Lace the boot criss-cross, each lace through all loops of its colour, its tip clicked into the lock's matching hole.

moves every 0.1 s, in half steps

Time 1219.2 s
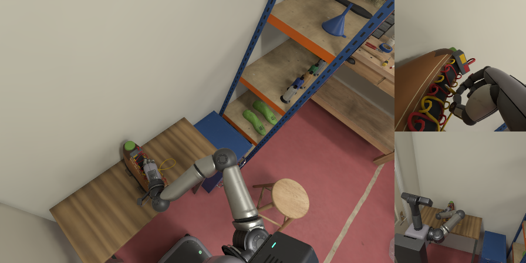C557 R480724339486569571463430561000t515532590i516545592m506537554r491535548e552672326

R484506498493488512500
R482506497490482514500
R480506497490476516500
R483506495490472516500
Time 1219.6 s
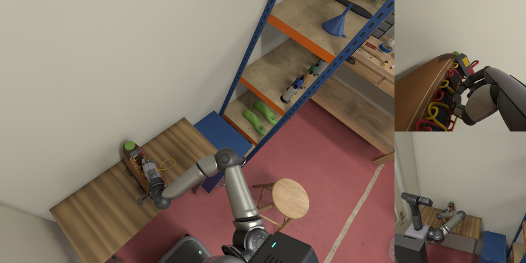C557 R477725339475571565462431561000t515532590i516545592m506537554r491535548e555672327

R481506495492470514500e538506512
R482504491493470511500
R482504491494472509500
R484504491495474505500
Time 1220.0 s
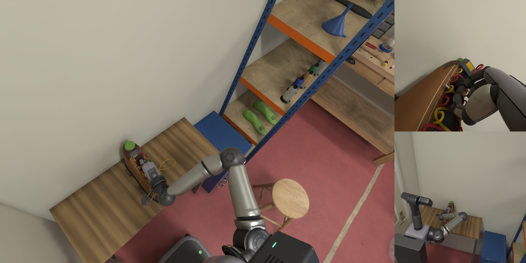C557 R474726338461572557457431558000t515532590i516545592m506537554r491535548e560673328

R488502493497482503500
hold
hold
hold
hold
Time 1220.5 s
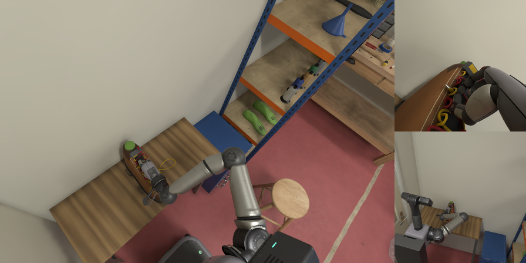C557 R473727337457572554455431556000t515532590i516545592m506537554r491535548e561673328

hold
Rt501503498i501497498m500500501r500500501
R501496496t500500499i500501499m500500504r501499503
Rt500496500i499505500m500500505r501499505
Rt500495500i499506500m499500505r500499505
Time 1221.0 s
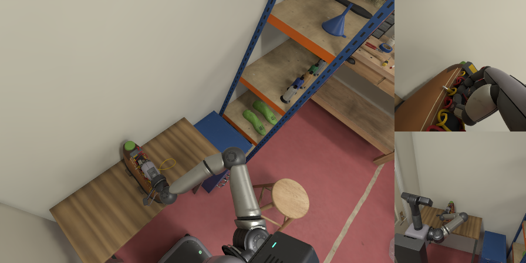C557 R473726337457572554455431556000t515531590i516547591m506537557r492534551e562673328

Rm499500505r500499505
Rm500499503
Rm500500502
R499498496
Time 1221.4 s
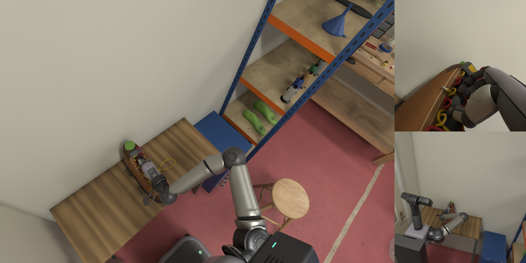C557 R473726337457572554455431556004t515527590i515551591m505536562r492533555e562673328

R502494492
R507488489
R510484486
R510482486
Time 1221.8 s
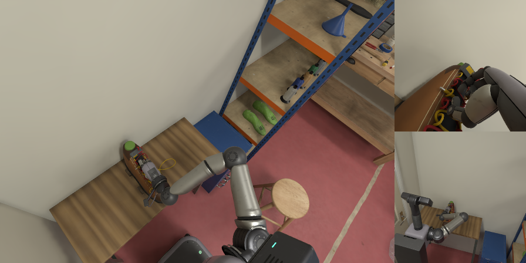C557 R474725336457572554455431556005t515527590i515552591m505537562r492533555e562672328

R507486489
hold
hold
hold
hold
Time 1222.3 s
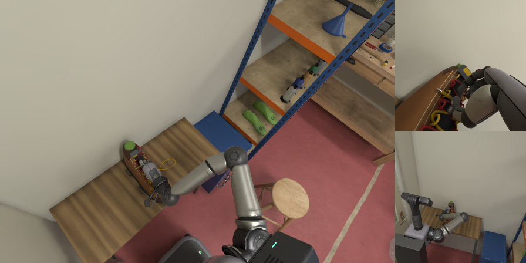C557 R475724335457572554455431556005t515527590i515552591m505537562r492533555e563671328

R494500492506504493500
R487502488512510485500
R475504479523516475500
R467506477529520468500
